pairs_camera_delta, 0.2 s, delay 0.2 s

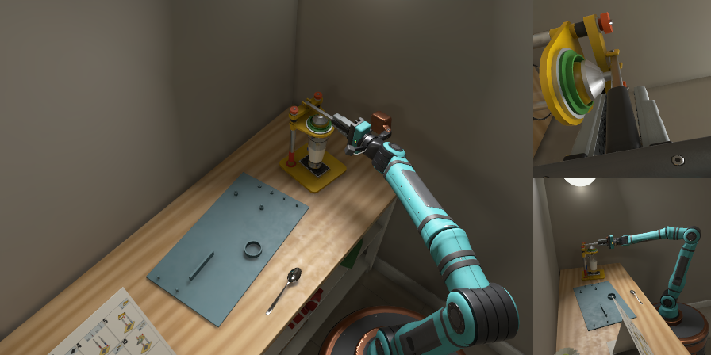R 234 -188 1502, -64 -58 50, -1 -64 -77, 25. Base. Camera 1347, 0 -64 -77

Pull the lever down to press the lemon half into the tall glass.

position x=-2 y=+12 z=+10 rotation rx=+2.8 ry=-2.7 rz=+0.6 grip=-24 | base forward=+0 left=+0 turn_left=+0.0
